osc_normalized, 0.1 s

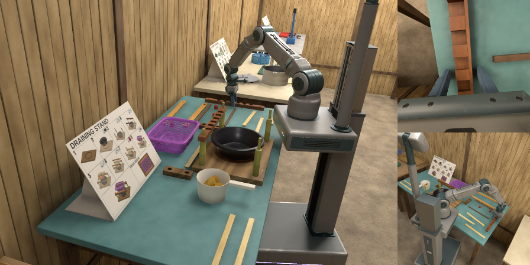R 338 -508 18, -17 5 -98, 29 96 0, 51. Base. Camera 552 1534 771, 0 -90 -43, -100 -2 4

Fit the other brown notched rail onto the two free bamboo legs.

[0.000, -0.001, -0.005, 0.000, 0.000, 0.000, 0.81, 0.000, 0.000, 0.000]
